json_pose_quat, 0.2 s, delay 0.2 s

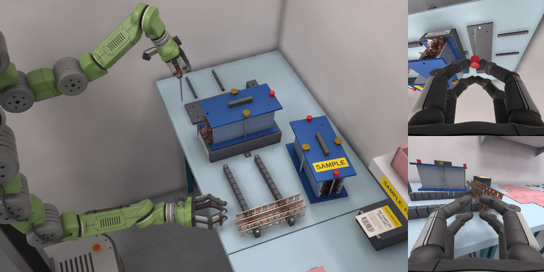R 620 -265 57, 95 -32 1, -32 -94 10, 11, tips 18 -14 147, 18 14 146, -18 14 147, -18 -14 146. L 654 211 251, 41 -7 -91, 17 99 0, 12, tips 19 12 146, 18 -16 146, -18 -6 146, -18 4 146. Base. Camera 354 -950 1278, 20 62 -76, 94 -33 -3
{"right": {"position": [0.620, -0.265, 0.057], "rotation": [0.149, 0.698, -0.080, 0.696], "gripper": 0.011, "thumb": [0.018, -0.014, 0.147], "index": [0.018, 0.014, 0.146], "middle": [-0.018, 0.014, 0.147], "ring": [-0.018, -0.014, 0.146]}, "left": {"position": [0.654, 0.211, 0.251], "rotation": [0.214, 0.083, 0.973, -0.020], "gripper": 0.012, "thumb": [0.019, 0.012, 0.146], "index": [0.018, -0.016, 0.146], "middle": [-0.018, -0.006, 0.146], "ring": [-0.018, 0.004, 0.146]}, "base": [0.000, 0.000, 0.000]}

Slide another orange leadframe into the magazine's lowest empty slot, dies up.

{"right": {"position": [0.623, -0.294, 0.044], "rotation": [0.124, 0.697, -0.123, 0.696], "thumb": [0.018, -0.013, 0.146], "index": [0.018, 0.013, 0.146], "ring": [-0.018, -0.013, 0.147]}, "left": {"gripper": 0.000, "thumb": [0.018, -0.001, 0.140], "index": [0.019, 0.003, 0.138], "middle": [-0.018, 0.012, 0.136], "ring": [-0.018, -0.015, 0.136]}}
